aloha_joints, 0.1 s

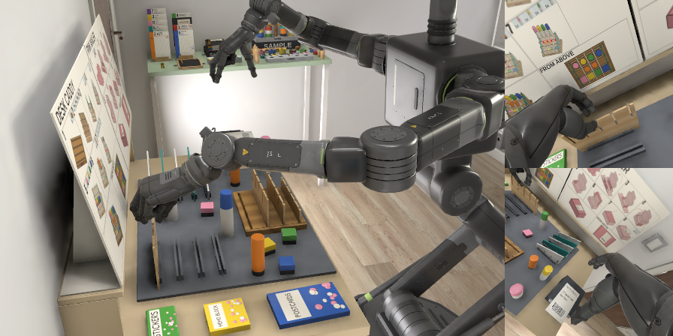R joints 97 69 -65 111 81 -83 31, 474 -312 280, 0 0 -100, 98 18 0, 96, tips 15 -12 123, 24 105 124, 6 106 125, -10 40 66, -21 39 60. L joints 90 32 -91 65 58 -38 53, 736 183 132, 27 -20 -94, -96 -3 -26, 14, tips 14 -32 125, 24 -61 125, 7 -61 126, -10 -40 66, -21 -39 60. Torso joints 255. Base. Camera 693 1106 676, -17 -88 -44, -98 19 -2
[1.567, 0.564, -1.582, 1.135, 1.007, -0.667, 0.927, 0.14, 0.014, -0.032, 0.125, 0.024, -0.061, 0.125, 0.007, -0.061, 0.126, -0.010, -0.040, 0.066, -0.021, -0.039, 0.060, 1.687, 1.207, -1.141, 1.941, 1.419, -1.454, 0.545, 1.00, 0.015, -0.012, 0.123, 0.024, 0.105, 0.124, 0.006, 0.106, 0.125, -0.010, 0.040, 0.066, -0.021, 0.039, 0.060, 0.255, 0.000, 0.000, 0.000]

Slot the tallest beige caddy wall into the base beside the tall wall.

[1.560, 0.546, -1.582, 1.101, 1.052, -0.677, 0.887, 0.14, 0.015, -0.032, 0.125, 0.024, -0.061, 0.125, 0.007, -0.061, 0.126, -0.010, -0.040, 0.066, -0.021, -0.039, 0.060, 1.688, 1.207, -1.141, 1.941, 1.419, -1.454, 0.544, 1.00, 0.015, -0.012, 0.123, 0.024, 0.105, 0.124, 0.006, 0.106, 0.125, -0.010, 0.040, 0.067, -0.021, 0.038, 0.060, 0.255, 0.000, 0.000, 0.000]
